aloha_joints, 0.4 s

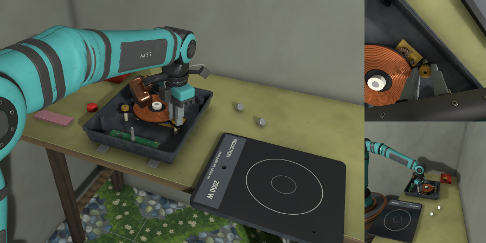R joints -18 12 96 0 72 -154, 735 213 54, 0 0 -100, -15 -99 0, 22. Base. Camera 175 -365 639, 57 56 -59, 71 -70 1
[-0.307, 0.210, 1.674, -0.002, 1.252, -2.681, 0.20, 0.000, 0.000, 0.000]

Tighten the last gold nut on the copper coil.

[-0.307, 0.213, 1.671, -0.003, 1.256, -1.714, 0.00, 0.000, 0.000, 0.000]
